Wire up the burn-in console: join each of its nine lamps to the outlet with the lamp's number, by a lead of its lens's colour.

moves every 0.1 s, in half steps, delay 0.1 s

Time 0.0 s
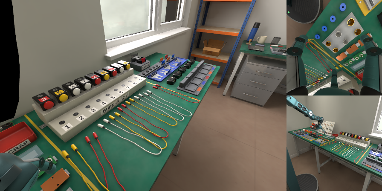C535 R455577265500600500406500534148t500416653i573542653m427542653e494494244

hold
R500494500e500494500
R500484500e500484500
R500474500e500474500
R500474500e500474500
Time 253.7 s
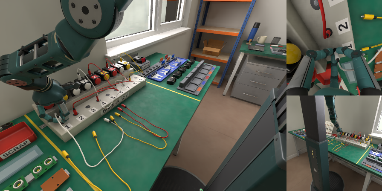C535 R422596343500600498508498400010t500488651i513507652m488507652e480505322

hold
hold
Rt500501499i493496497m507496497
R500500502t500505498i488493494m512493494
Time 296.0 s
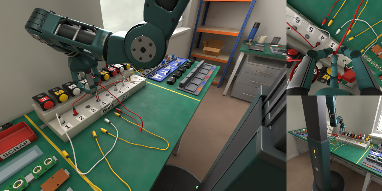C535 R448573361507600500454503411010t500487652i512507652m488507652e497522333

B525500501
hold
hold
hold
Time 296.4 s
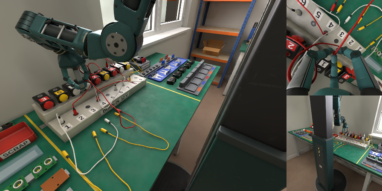C535 R438574368508600499454503411010t500487652i512507652m488507652e492521337

hold
hold
hold
hold
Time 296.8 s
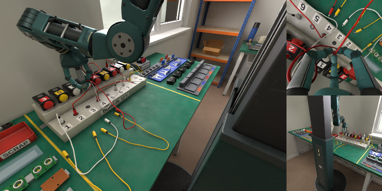C535 R440574367507600500454503411010t500487652i512507652m488507652e492522336

hold
hold
hold
hold
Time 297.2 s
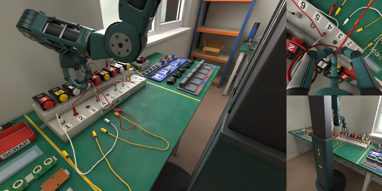C535 R441573367507600500454503411010t500487652i512507652m488507652e492522336

hold
hold
hold
hold
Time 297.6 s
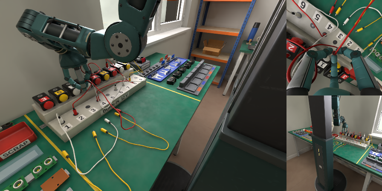C535 R440574367507600500454503411010t500487652i512507652m488507652e492522336

hold
hold
R488502488
R477502471
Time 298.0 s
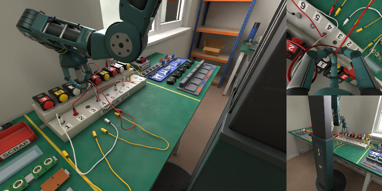C535 R440574367507600500454503411010t500487652i512507652m488507652e492522336

R472502462500498502500
R476502465500496502500
R486500477
hold
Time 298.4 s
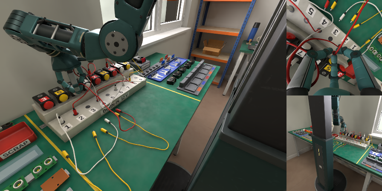C535 R435574360506600500455503411010t500487652i512507652m488507652e488520334

hold
R500500502
hold
R502500498
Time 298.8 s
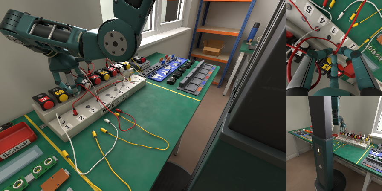C535 R435574360506600500455503411010t500487652i512507652m488507652e488520334

R518502493500496502500
R537506488501492504500
R547508486501492504500
R547510486500494502500
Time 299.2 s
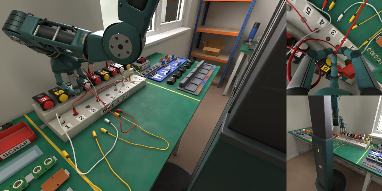C535 R438575358505600500458502409010t500487652i512507652m488507652e493522333

R543516488
R538526491499502496500
R525536496499506492500
R516544501502506490500
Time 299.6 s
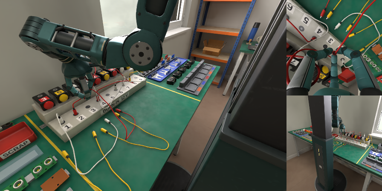C535 R448579356505600500459502409010t500487652i512507652m488507652e503525332

R509546506501504492500
R505544505
R501528504
hold
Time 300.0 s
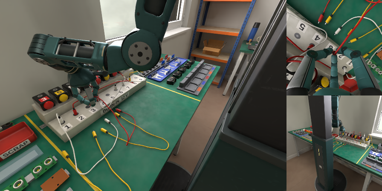C535 R450588356510599500457505410010t500487652i512507652m488507652e501525332

R500500500
hold
hold
hold
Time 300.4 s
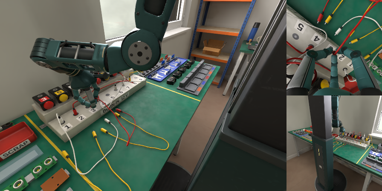C535 R450588357510600501457505410010t500487652i512507652m488507652e501525332

R487508518500502502500
R473516536499504504500
R465512548499504504500
R467506547499504504500
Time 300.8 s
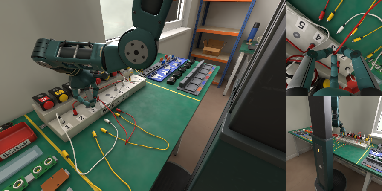C535 R447590360508600500456504410010t500487652i512507652m488507652e499524333

R478508531
R492516511
R500514500502500500500
hold
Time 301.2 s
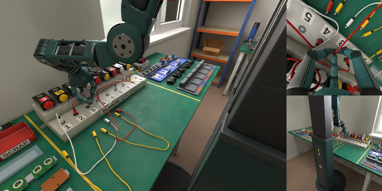C535 R442593366507600499454503411010t500487652i512507652m488507652e493522336

hold
hold
R498504500
R498510500
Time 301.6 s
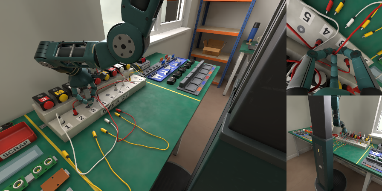C535 R442593366507600500454503411010t500487652i512507652m488507652e493522336

R496510501
R496508501
R494504501
R492502499500500502500
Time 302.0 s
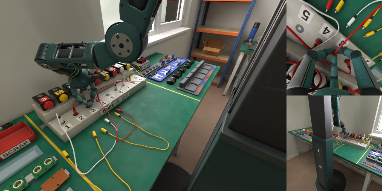C535 R442595366507600500454503411010t500487652i512507652m488507652e492522336

R490500498499500504500
R490500500499500506500
R492500501501500508500
R494500501500500510500t500503499
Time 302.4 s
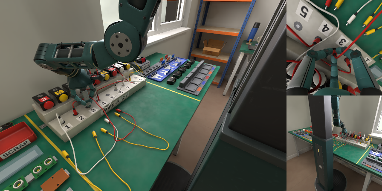C535 R440595366504600500454502411009t500488652i512507652m489506651e492522336

R496500499
hold
Rm502499499
hold
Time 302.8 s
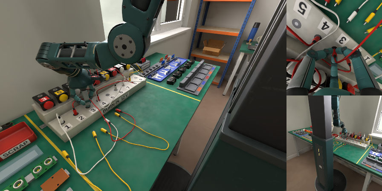C535 R439595366500600500454500411009t500488652i512507652m489506651e494522336

hold
hold
hold
Rt500504498i494496497m504498498
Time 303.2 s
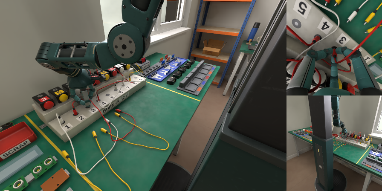C535 R439595366500600500454500411009t500488652i512507652m489506651e494522336

R498502502t500509495i488493493m510494494
Rt500515492i481489488m517490489
R498504502t500515492i480488487m518490489
Rt500517490i477487484m520489486
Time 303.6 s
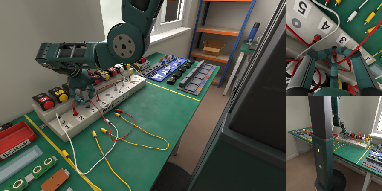C535 R439595366500600500454500411007t500489651i511506652m490506651e493522336

R498508500t500519489i475485482m522487484
R498514500t500521487i473484479m524486481
R498520500
R500524500m524486482
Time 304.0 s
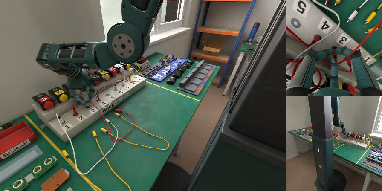C535 R439596366500600500454500411006t500490651i511506651m491505650e493522336

R500526500
R498522500
R498518500
hold
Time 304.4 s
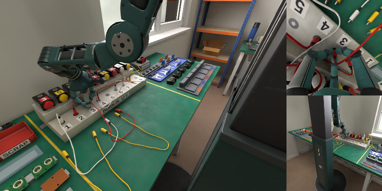C535 R439598366500600500454500411005t500490651i511506651m491505650e492521336

hold
R498506500
R498498500
R498498500
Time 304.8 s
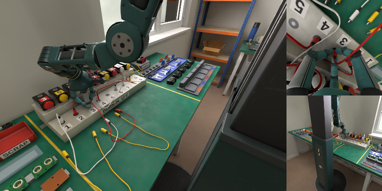C535 R439597366500600500454500411005t500490651i511506651m491505650e492522336

hold
hold
Rt500520488i473485480
R500500500t500514492i480488487m517490488
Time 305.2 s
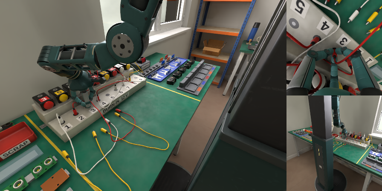C535 R439597366500600500454500411006t500490651i511506651m491505650e493522336

Rt500499498i496498496m502499497
Rt500489501i508505501m491505502
Rt500487502i510506501m489506502
Rt500489502i510506502m489507503
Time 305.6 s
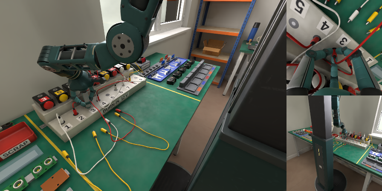C535 R439597366500600500454500411016t500483651i514508651m487508651e493522336

Rt500496501i505503501
R500494502i501500500
R498460502t500501500
R500424498500502500500t500503500i497498500m501499500
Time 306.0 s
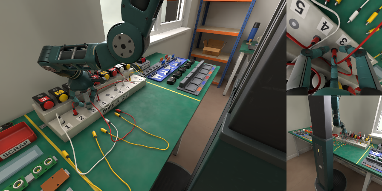C535 R439596366500600500454500411031t500476653i521512653m479512653e494522336

R510414479500504502500t500505500i496497500m504498500
R520428455499506504500t500505500m505497500
R535462431498504510500t500501499i498499499m502499499
R544494417497504516500t500510496i488493494m512493494
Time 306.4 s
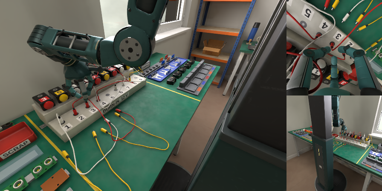C535 R441580361497600500451499413023t500481653i517510652m483510653e501525333

R550526416495506515500t500501500i498499500m502499500
R548546427496512509500t500505498i494496497m507496497
R536572450498518500500t500496502i504503503m496502503
R522582471502522490500
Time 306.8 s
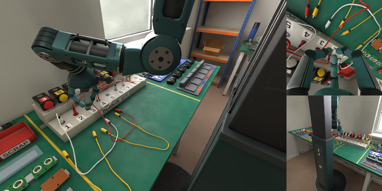C535 R451586345488599499447493416010t500486651i511506650m489506650e514527329

R510558488502516490500
R503522496
R500502500
hold
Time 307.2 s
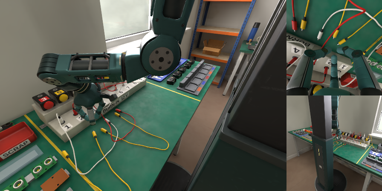C535 R453596342493600501439497421018t500482652i515509653m485509653e511527329

hold
hold
R502516498501512504500
R506532499504526509500
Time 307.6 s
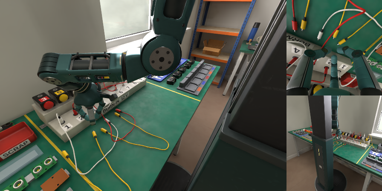C535 R453596343493600501439497421018t500482652i515509653m485509653e511527329

R513534504506532511500
R520524512506534511500
R529512522506534513500
R535504529506532513500
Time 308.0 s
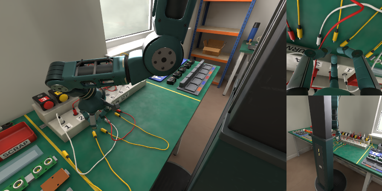C535 R455602344487599507425494435018t500482652i515509653m485509653e513527329

R537500533504532513500
R535502533504532513500
R527514527502524511500
R519526518503516507500
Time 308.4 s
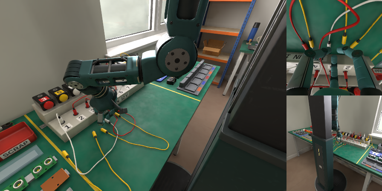C535 R463602351479597515411488456018t500482652i515509653m485509653e523527329

R509526508502508502500
R504520503
R498512502
R495510503
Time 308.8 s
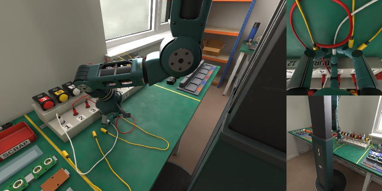C535 R465607352478596516409486460018t500482652i515509653m485509653e523527329

R493510505
R493506507t500503500i497499500m502499500
R495506505500500500500t500505500i496497500m503498501
R495504503t500505500i495497500m499501501
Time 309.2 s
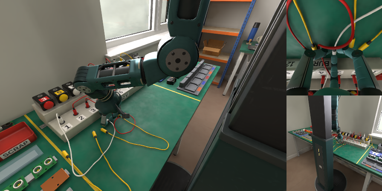C535 R463608354478596517409486460016t500484652i514508653m486508652e521527329

R498502502503500505500t500501500i497499499m501499500
R498502502505500507500t500504498i494497497m505497498
R498500502
R498498502500500500500
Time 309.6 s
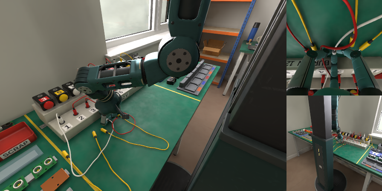C535 R463608354474595519410484460012t500486653i513507653m488507652e523527329

R500494502494500491500
R500492500487500481500
R500490498482500476500
R502490498480500474500
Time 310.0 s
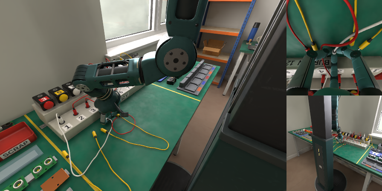C535 R463607354480597515409487461011t500486652i512507653m488507652e520527330

R502492498480500474500
R502492498482500476500
R500494500488500486500
R500498500
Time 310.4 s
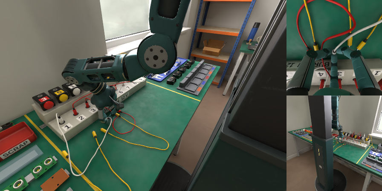C535 R464605353499600500408499462011t500486652i512507653m488507652e509526332

hold
hold
hold
R490486488499490504500
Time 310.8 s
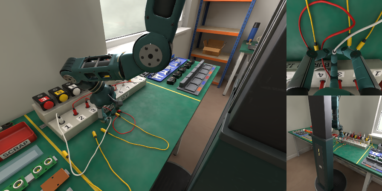C535 R464605353500600499408499462011t500486652i512507653m488507652e509526332

R480472478499482508500
R475466471498480512500
R476466473500480512500
R477462480500478512500
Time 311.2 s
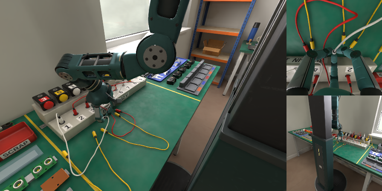C535 R460600349494600498413494452011t500486652i512507653m488507652e512527331

R477458490500478512500
R479456494499478514500
R478456496500478512500
R479454502502478511500
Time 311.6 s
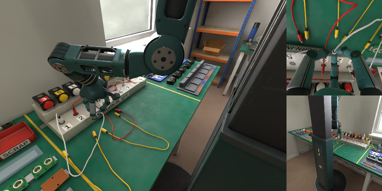C535 R455591346485599497422486438011t500486652i512507653m488507652e515527330

R480454507502478509500
R482454509504478509500
R482454509505480507500
R479456514508480503500
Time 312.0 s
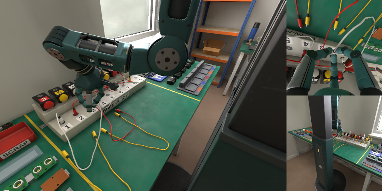C535 R451581347479598496434483427011t500486652i512507653m488507652e516527330

R474460520508480499500
R472464521509482498500
R467464524509482496500
R454464540510480488500
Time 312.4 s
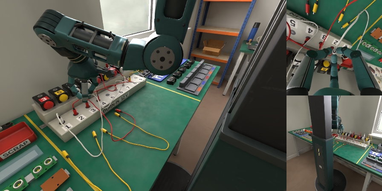C535 R446573351480598499444488418011t500486652i512507653m488507652e511526331

R437464557512480478500
R427466568510484469500
R426472570505490464500
R434488569500502467500t500505498i494496497
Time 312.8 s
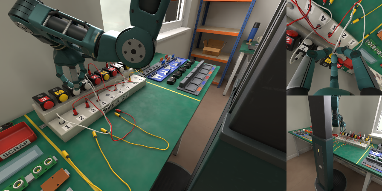C535 R434566363497600504455502411011t500486652i512507653m488507652e488520335

R445504567496512475500i493496497m505497498
R455518567495512481500
R454528571496500489500
R462532562499492496500
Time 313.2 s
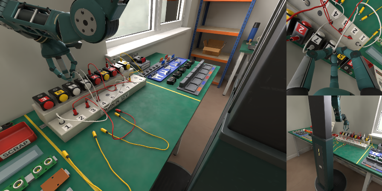C535 R423567377515599500451508413011t500486652i512507653m488507652e467505345

R479532535
R494526509
Rt500504498i494497497m504498498
Ri495497497m503498498
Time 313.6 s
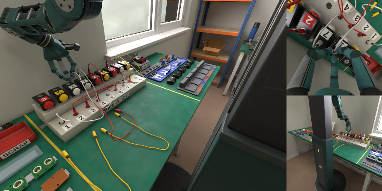C535 R418573384516599500454508411011t500486652i512507653m488507652e462500348

hold
hold
hold
hold
